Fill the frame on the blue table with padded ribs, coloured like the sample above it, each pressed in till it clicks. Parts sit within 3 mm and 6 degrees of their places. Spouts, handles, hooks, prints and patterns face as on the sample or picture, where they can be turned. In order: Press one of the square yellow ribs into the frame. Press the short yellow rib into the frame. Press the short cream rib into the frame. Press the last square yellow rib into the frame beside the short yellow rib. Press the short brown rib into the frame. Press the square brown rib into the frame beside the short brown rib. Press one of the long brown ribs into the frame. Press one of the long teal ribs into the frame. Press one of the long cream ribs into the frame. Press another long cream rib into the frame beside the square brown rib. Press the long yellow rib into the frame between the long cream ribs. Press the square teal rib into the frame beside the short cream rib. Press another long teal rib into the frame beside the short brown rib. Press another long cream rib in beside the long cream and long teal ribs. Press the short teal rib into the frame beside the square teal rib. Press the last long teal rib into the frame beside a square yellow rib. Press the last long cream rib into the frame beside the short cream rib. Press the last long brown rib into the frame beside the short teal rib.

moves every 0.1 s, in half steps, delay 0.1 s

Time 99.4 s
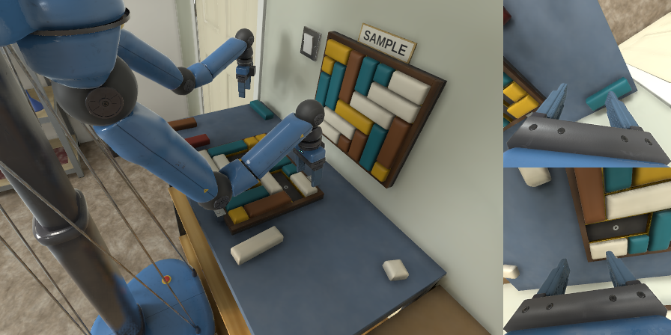C541 R557653411517599502453506588069e486631373 L503650549503600502532498595072e446612494

R548474412499500493500 L542474511503534499500
R550470413499502493500 L541474512503534499500
R550468413500502491500 L541476512503532499500
R547466414500500491500 L541476512501532498500
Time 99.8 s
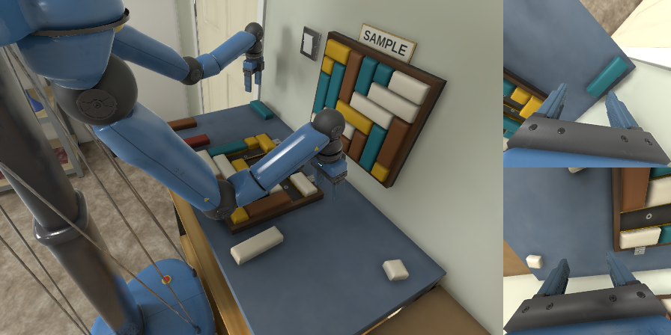C541 R567648394522598502454508588069e489630368 L511645551503600502553496585072e451606496

R549464415500500491500 L541474512501534498500
R550460413498502490500 L541474512503534499500
R547456414500502491500 L540476510503534499500
R543456423500500491500 L536478510503532499500
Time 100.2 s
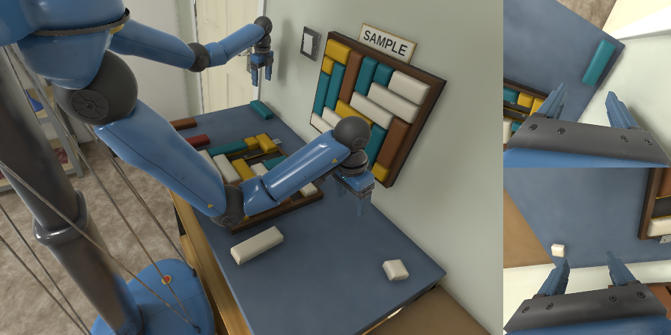C541 R578639375528596502455511589069e495628361 L520640554504600502573495568072e458595500

R536460435499500493500 L531480510503530499500
R525470457499500493500 L520486508503524499500
R512480477 L509492505502514501500
R504490493 L502498501500506500500
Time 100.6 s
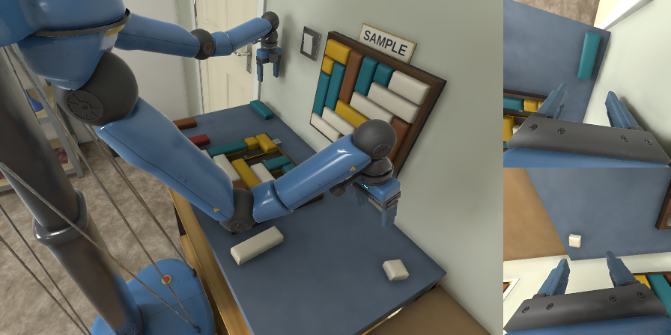C541 R585632362533594503456513589069e501625356 L526636556505600503585494552072e462585502

hold
L499500502
hold
hold
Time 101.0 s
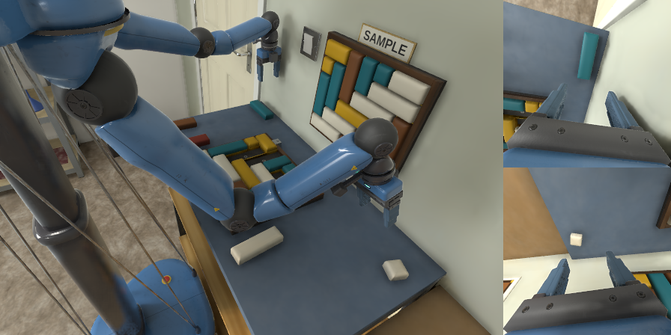C541 R585631362533594502456513589069e502624355 L526636556505600503586494551072e463583502

hold
hold
R498502499 L498502499
R498512499e500514500 L498512499e501516498
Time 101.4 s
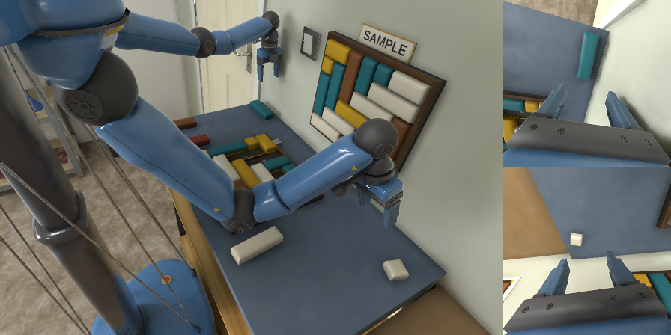C541 R585631362533594502456513589069e502624355 L526636556505600503586494551072e463583502

R500526500e500528500 L500526500e501530498
R500540500e500540500 L500540500e501540498
R500548500e496544500 L502548501e500544500
R500552500e496546500 L500552500e501544498
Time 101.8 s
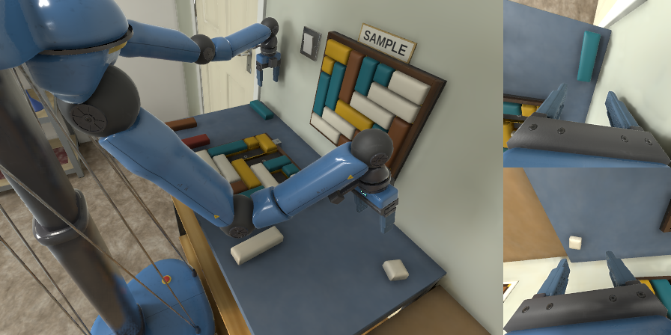C541 R585638362533594502456513589069e502630355 L526643556505600503586494551072e463589502

R500546500e496544498 L500548500e501544498
R500540500e500542500 L498542499e501542498
R498538499e500540500 L498538499e500542500
R500540500e500540500 L500540500e500542500
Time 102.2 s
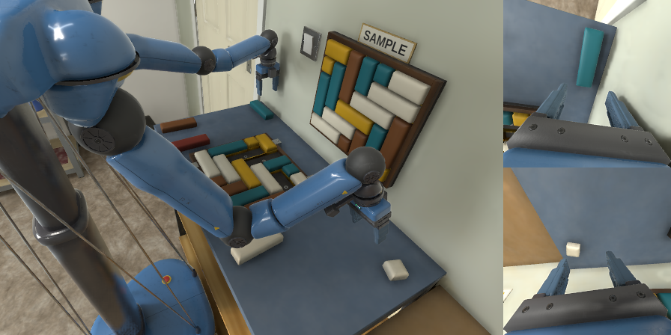C541 R585649362533594502456513589069e501640355 L526654556505600503586494551072e463599502

R500542500e500542500 L500542500e500542500
R500540500e500542500 L500540500e500542500
R500538500e500540500 L500538500e500542500
R500538500e500540500 L500536500e500542500
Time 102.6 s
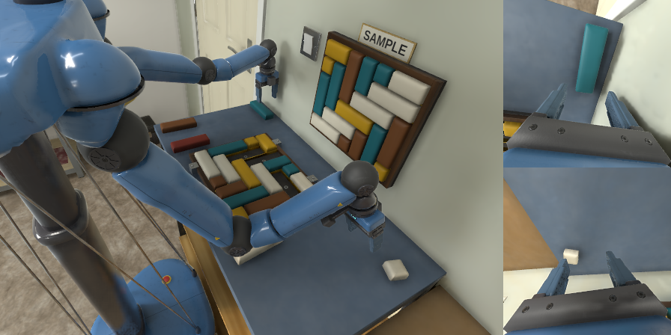C541 R585658362533594502456513589069e501649355 L526663556505600503586494551072e463608502

R498532499e504538500 L498532499e500542500
R498520499e504528500 L498520499e500532500
hold
hold
